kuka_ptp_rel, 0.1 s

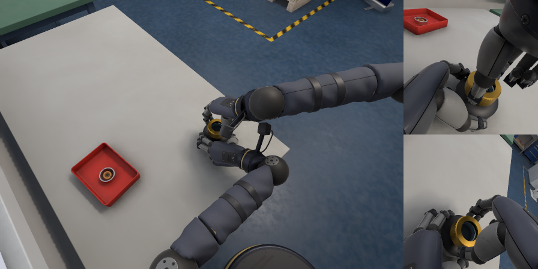R joints 98 28 -101 93 63 -64 66, 623 -69 912, 0 0 -100, 99 13 0, 52, tips 14 14 124, 24 81 125, 6 81 125, -10 40 64, -21 39 58. L joints 69 5 -90 91 8 -97 162, 615 -65 872, 70 -41 -59, -50 -87 0, 78, tips 15 -1 124, 24 -95 125, 6 -94 125, -10 -43 56, -22 -42 51. Torso joints 608. Camera 376 189 1458, 40 -32 -86, -59 -81 3

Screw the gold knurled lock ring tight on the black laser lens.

R: PTP_REL {A1 -0.22, A2 -3.34, A3 0.02, A4 -2.44, A5 0.05, A6 -7.30, A7 10.38}
R: GRIP(36.9)
R: SET_thumb({thumb_x -0.6, thumb_y -6.3, thumb_z 2.0})
R: SET_index({index_x 0.9, index_y 3.7, index_z 0.6})
R: SET_middle({middle_x 0.0, middle_y 2.5, middle_z 1.8})
R: SET_ring({ring_x 0.0, ring_y -0.1, ring_z -1.2})
L: PTP_REL {A1 -0.12, A2 -0.06, A3 -0.12, A4 -0.12, A5 -0.12, A6 0.06, A7 0.10}
L: GRIP(63.1)
SET_torso({t1 1.5})
